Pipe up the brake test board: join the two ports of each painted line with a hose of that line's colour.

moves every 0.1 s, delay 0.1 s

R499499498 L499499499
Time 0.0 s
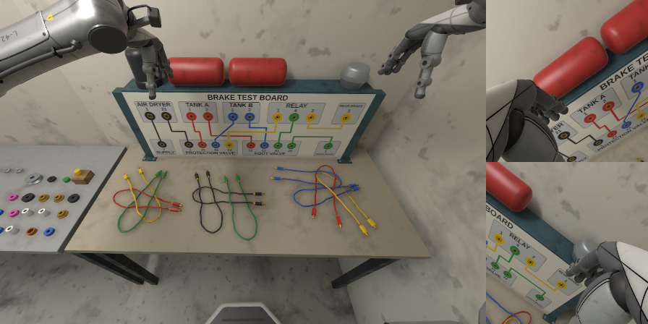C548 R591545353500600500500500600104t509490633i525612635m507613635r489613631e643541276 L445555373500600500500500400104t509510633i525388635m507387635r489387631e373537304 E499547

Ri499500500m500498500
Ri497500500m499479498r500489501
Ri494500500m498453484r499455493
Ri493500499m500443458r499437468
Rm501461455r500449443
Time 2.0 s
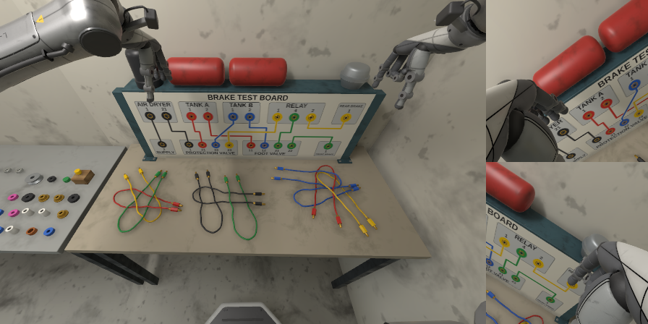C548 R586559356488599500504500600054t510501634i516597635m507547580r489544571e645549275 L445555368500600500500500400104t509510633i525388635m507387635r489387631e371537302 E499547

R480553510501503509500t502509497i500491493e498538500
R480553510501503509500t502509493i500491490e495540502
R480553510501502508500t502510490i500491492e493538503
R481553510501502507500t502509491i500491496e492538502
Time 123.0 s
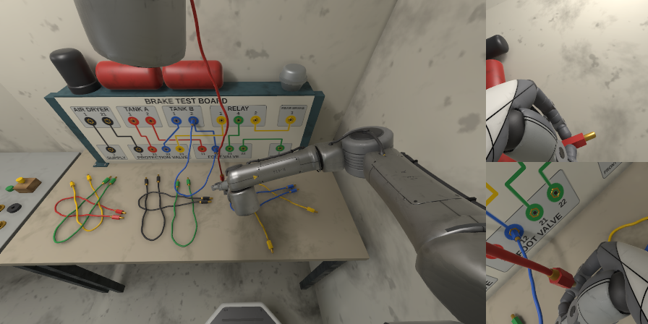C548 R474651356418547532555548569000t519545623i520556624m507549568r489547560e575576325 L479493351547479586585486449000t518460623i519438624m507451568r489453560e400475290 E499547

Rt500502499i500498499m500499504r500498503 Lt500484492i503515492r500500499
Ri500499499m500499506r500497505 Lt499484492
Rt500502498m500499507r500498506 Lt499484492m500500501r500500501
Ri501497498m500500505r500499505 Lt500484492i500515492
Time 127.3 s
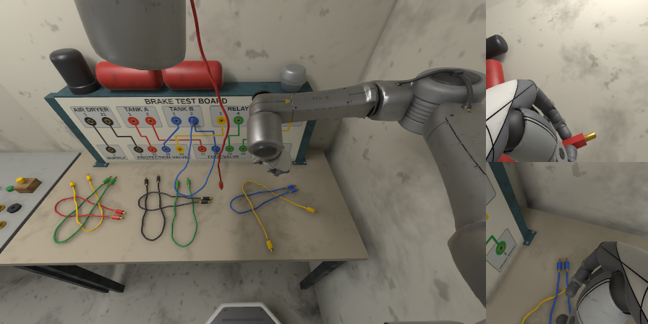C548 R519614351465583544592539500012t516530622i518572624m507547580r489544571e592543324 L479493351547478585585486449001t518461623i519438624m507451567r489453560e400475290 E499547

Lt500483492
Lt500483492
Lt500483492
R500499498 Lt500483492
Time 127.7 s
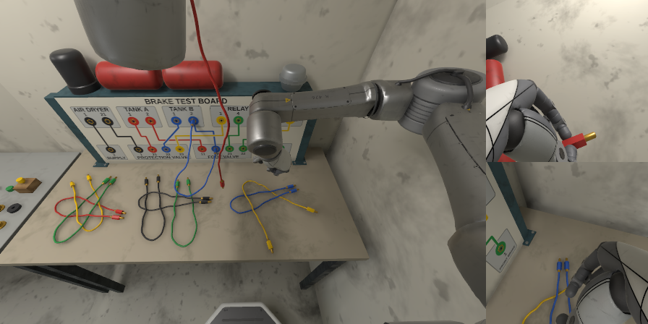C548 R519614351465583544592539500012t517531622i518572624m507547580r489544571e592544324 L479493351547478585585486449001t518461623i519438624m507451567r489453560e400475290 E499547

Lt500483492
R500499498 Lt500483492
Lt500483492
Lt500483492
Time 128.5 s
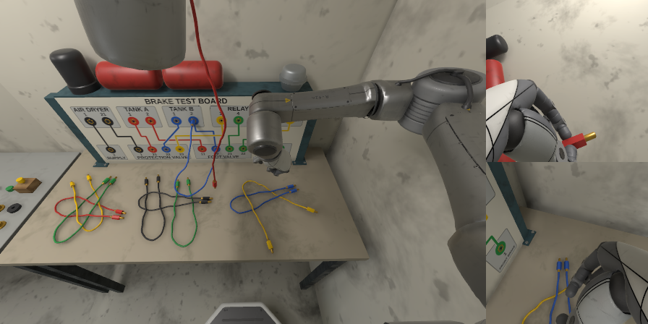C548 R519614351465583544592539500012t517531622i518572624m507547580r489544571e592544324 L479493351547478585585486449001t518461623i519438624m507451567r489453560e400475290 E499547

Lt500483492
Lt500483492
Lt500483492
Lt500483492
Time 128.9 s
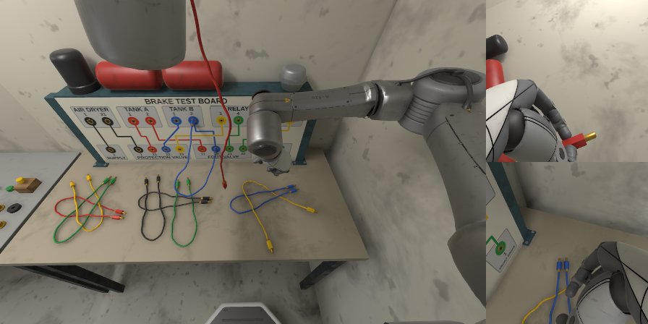C548 R519614351465583544592539500012t517531622i518572624m507547580r489544571e592544324 L479493351547478585585486449001t518461623i519438624m507451567r489453560e400475290 E499547

Lt500483492
Lt500483492
Lt500483492
Lt500483492
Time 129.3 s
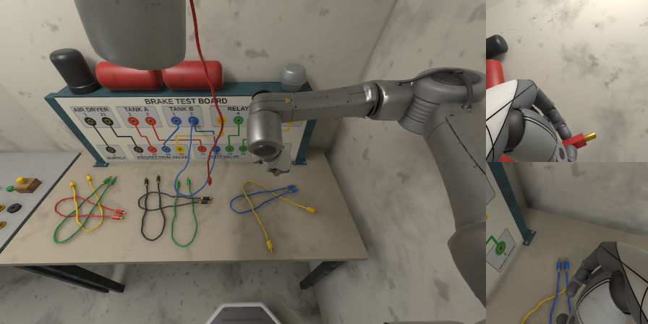C548 R519614351465583544592539500012t517531622i518572624m507547580r489544571e592544324 L479493351547478585585486449001t518461623i519438624m507451567r489453560e400475290 E499547

Lt500483492
Lt500483492
Lt500483492
Lt500483492
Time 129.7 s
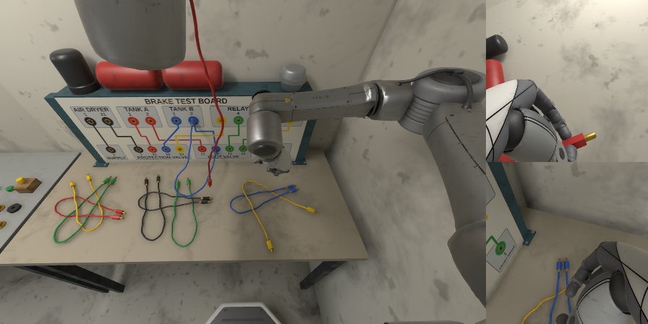C548 R519614351465583544592539500012t517531622i518572624m507547580r489544571e592544324 L479493351547478585585486449001t518461623i519438624m507451567r489453560e400475290 E499547

Lt500483492
Lt500483492
Lt500483492
Lt500483492
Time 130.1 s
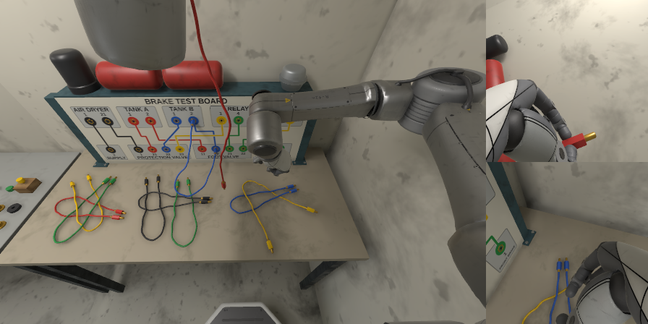C548 R519614351465583544592539500012t517531622i518572624m507547580r489544571e592544324 L479493351547478585585486449001t518461623i519438624m507451567r489453560e400475290 E499547

Lt500483492
Lt500483492
Lt500483492
Lt500483492
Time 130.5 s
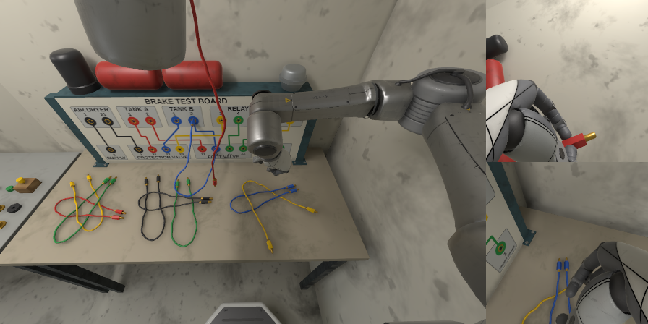C548 R519614351465583544592539500012t517531622i518572624m507547580r489544571e592544324 L479493351547478585585486449001t518461623i519438624m507451567r489453560e400475290 E499547

Lt500483492
Lt500483492
Lt500483492
Lt500483492
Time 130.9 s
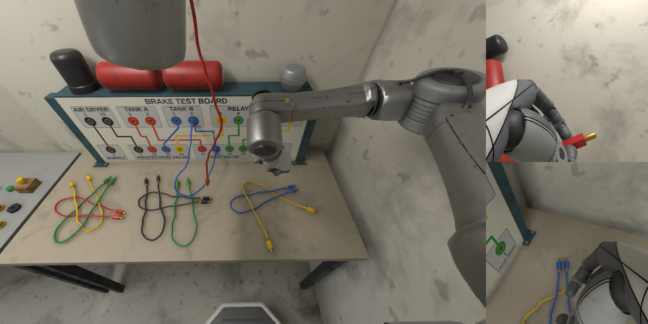C548 R519614351465583544592539500012t517531622i518572624m507547580r489544571e592544324 L479493351547478585585486449001t518461623i519438624m507451567r489453560e400475290 E499547

Lt500483492
Lt500483492
Lt500483492
Lt500483492
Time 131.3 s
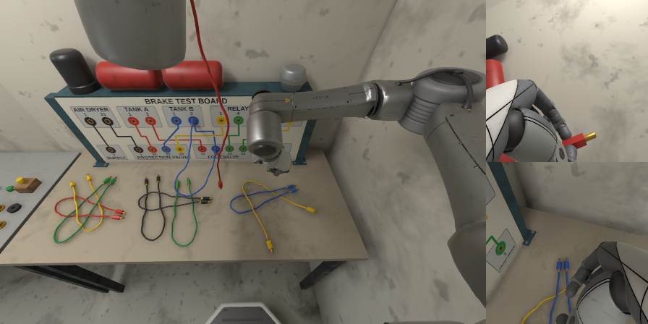C548 R519614351465583544592539500012t517531622i518572624m507547580r489544571e592544324 L479493351547478585585486449001t518461623i519438624m507451567r489453560e400475290 E499547

Lt500483492
Lt500483492
Lt500483492
Lt500483492
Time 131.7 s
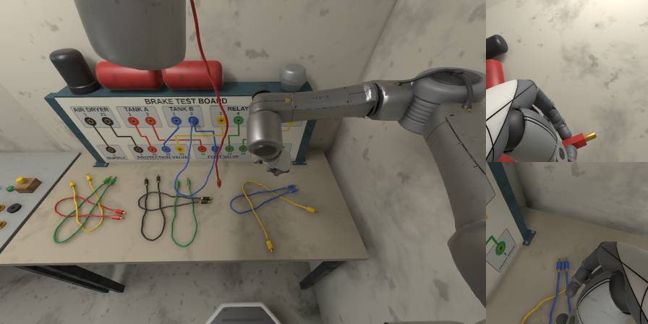C548 R519614351465583544592539500012t517531622i518572624m507547580r489544571e592544324 L479493351547478585585486449001t518461623i519438624m507451567r489453560e400475290 E499547

Lt500483492
Lt500483492
Lt500483492
Lt500483492
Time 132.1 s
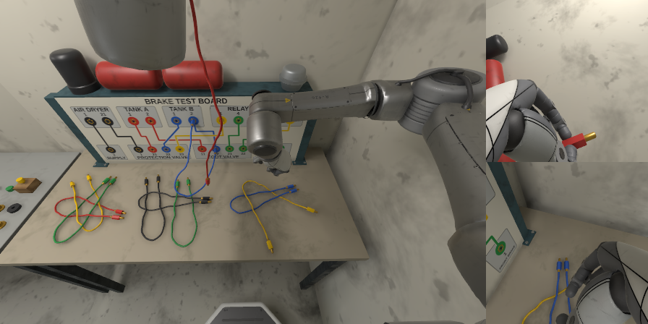C548 R519614351465583544592539500012t517531622i518572624m507547580r489544571e592544324 L479493351547478585585486449001t518461623i519438624m507451567r489453560e400475290 E499547

Lt500483492
Lt500483492i502514493
Lt500483492
Lt500483492
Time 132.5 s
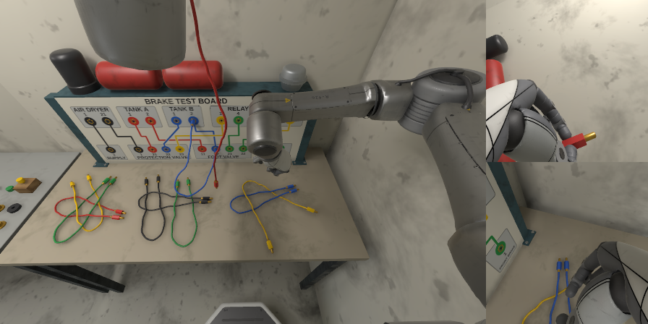C548 R519614351465583544592539500012t517531622i518572624m507547580r489544571e592544324 L479493351547478585585486449001t518461623i519438624m507451567r489453560e400475290 E499547

Lt500483492
Lt500483492
Lt500483492
Lt500483492
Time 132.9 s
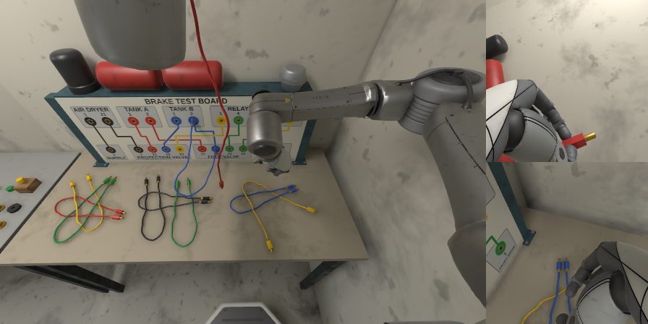C548 R519614351465583544592539500012t517531622i518572624m507547580r489544571e592544324 L479493351547478585585486449001t518461623i519438624m507451567r489453560e400475290 E499547

Lt500483492
Lt500483492
Lt500483492
Lt500483492
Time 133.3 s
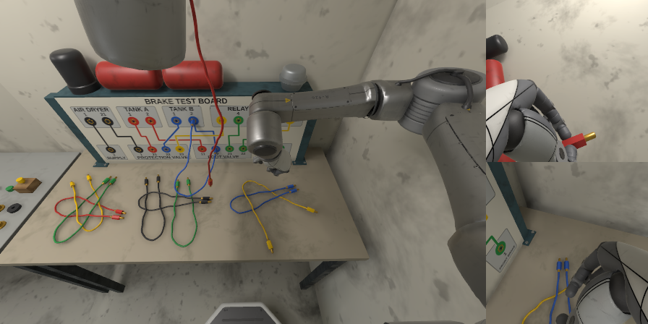C548 R519614351465583544592539500012t517531622i518572624m507547580r489544571e592544324 L479493351547478585585486449001t518461623i519438624m507451567r489453560e400475290 E499547

Lt500483492i503515493
Lt500483492
Lt500483492
Lt500483492
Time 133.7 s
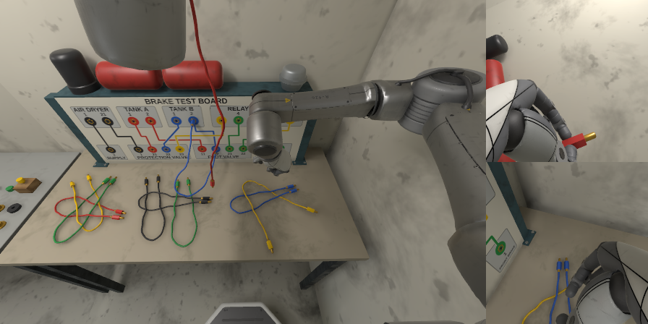C548 R519614351465583544592539500012t517531622i518572624m507547580r489544571e592544324 L479493351547478585585486449001t518461623i519438624m507451567r489453560e400475290 E499547

Lt500483492
Lt500483492
Lt500483492
Lt500483492
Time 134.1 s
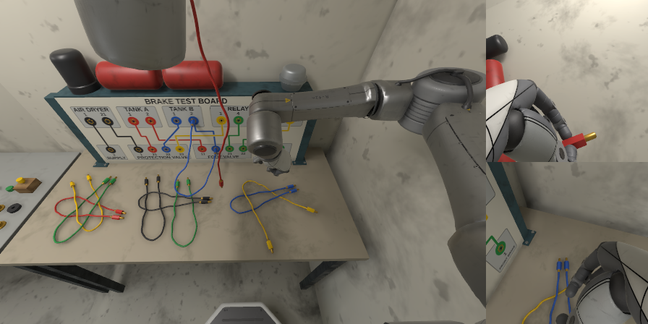C548 R519614351465583544592539500012t517531622i518572624m507547580r489544571e592544324 L479493351547478585585486449001t518461623i519438624m507451567r489453560e400475290 E499547

Lt500483492
Lt500483492
Lt500483492
Lt500483492
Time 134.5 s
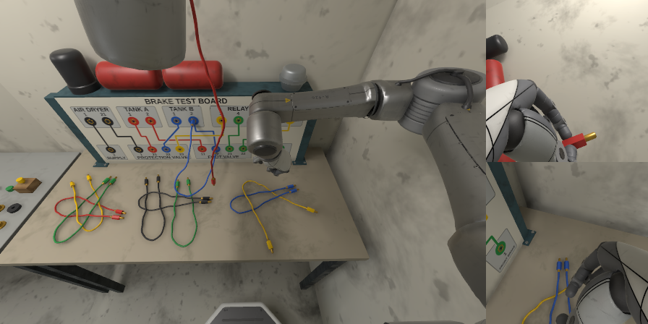C548 R519614351465583544592539500012t517531622i518572624m507547580r489544571e592544324 L479493351547478585585486449001t518461623i519438624m507451567r489453560e400475290 E499547

Lt500483492
Lt500483492
Lt500483492
Lt500483492
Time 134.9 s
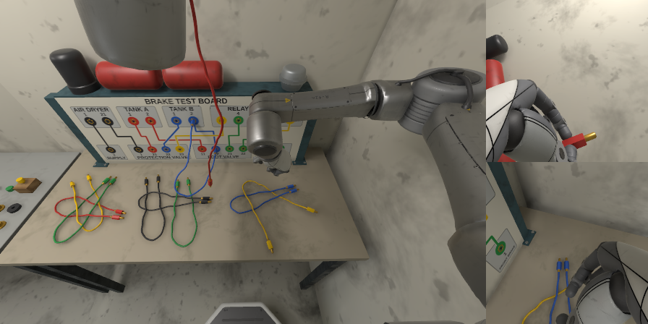C548 R519614351465583544592539500012t517531622i518572624m507547580r489544571e592544324 L479493351547478585585486449000t518461623i519438624m507451567r489453560e400475290 E499547

Lt500483492
Lt500483492
Lt500483492
Lt500483492
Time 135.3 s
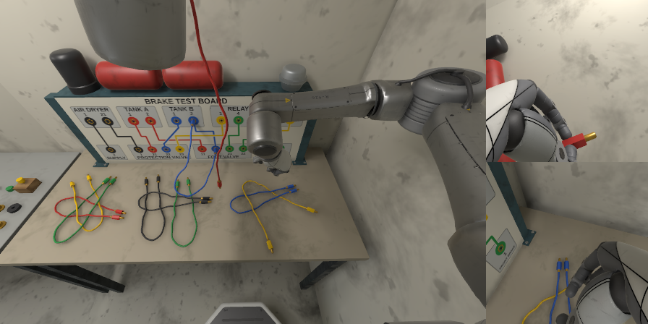C548 R519614351465583544592539500012t517531622i518572624m507547580r489544571e592544324 L479493351547478585585486449000t518461623i519438624m507451567r489453560e400475290 E499547

Lt500483492
Lt500483492
Lt500483492
Lt500483492
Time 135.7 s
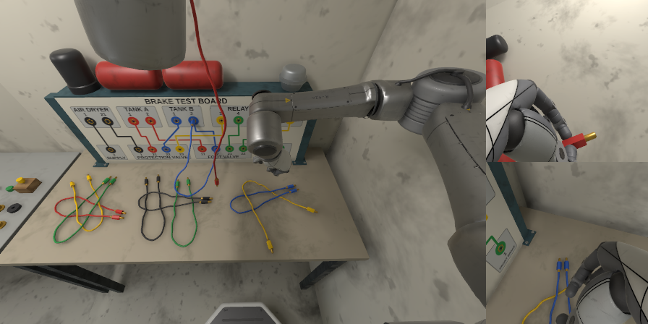C548 R519614351465583544592539500012t517531622i518572624m507547580r489544571e592544324 L479493351547478585585486449000t518461623i519437624m507451567r489453560e400475290 E499547

Lt500483492
Lt500483492
Lt500483492
Lt500483492
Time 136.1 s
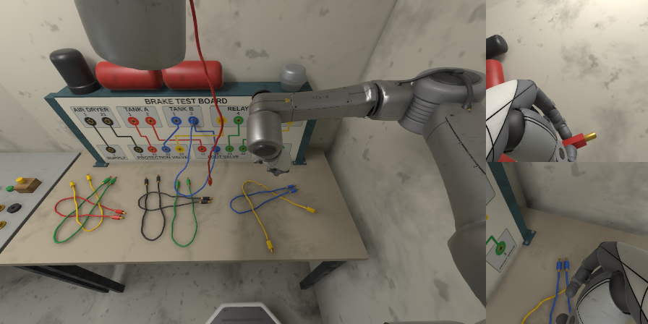C548 R519614351465583544592539500012t517531622i518572624m507547580r489544571e592544324 L479493351547478585585486449000t518461623i519437624m507451567r489453560e400475290 E499547

Lt500483492
Lt500483492
Lt500483492
Lt500483492
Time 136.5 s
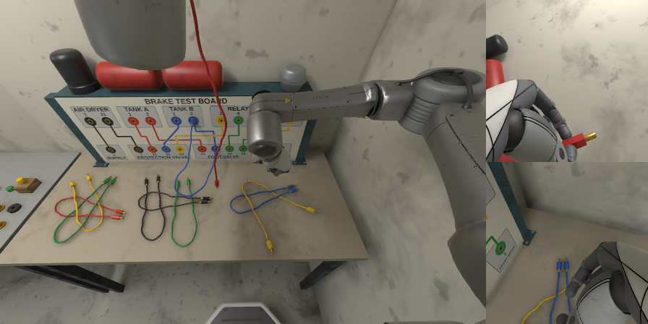C548 R519614351465583544592539500012t517531622i518572624m507547580r489544571e592544324 L479493351547478585585486449000t518461623i519437624m507451567r489453560e400475290 E499547

Lt500483492
Lt500483492
Lt500483492
Lt500483492
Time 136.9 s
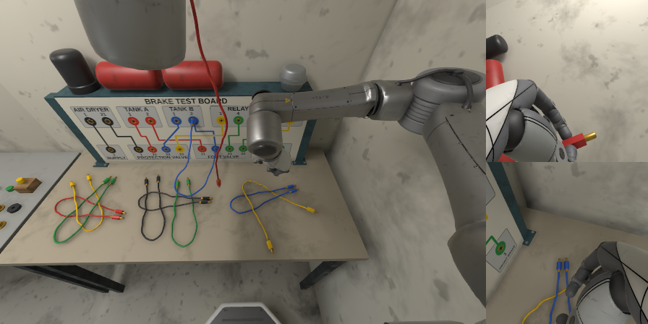C548 R519614351465583544592539500012t517531622i518572624m507547580r489544571e592544324 L479493351547478585585486449000t518461623i519437624m507451567r489453560e400475290 E499547

Lt500483492i502515492
Lt500483492
Lt501483492
Lt500483492
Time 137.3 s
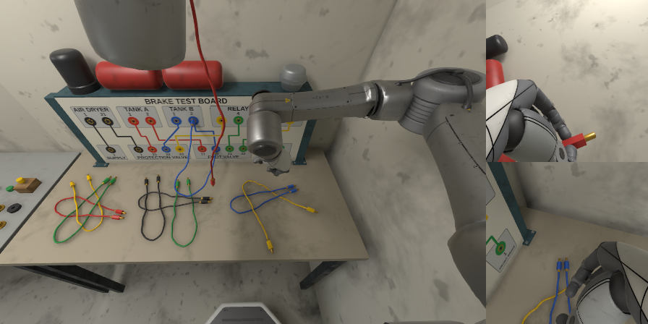C548 R519614351465583544592539500012t517531622i518572624m507547580r489544571e592544324 L479493351547478585585486449001t518461623i519438624m507451567r489453560e400475290 E499547

Lt500483492
Lt500483492
Lt500483492
Lt500483492
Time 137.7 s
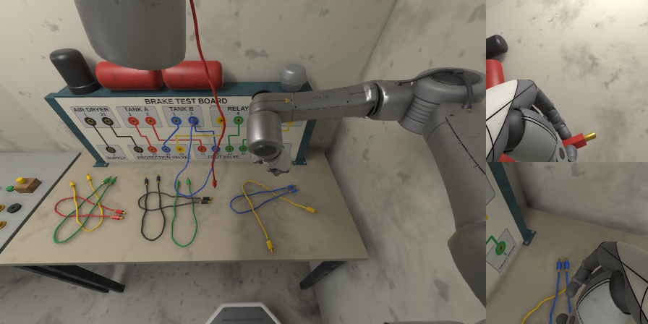C548 R519614351465583544592539500012t517531622i518572624m507547580r489544571e592544324 L479493351547478585585486449001t518461623i519438624m507451567r489453560e400475290 E499547

Lt500483492
Lt500483492
Lt500483492
L505505497t500483492
L510514496499499501500t500483492
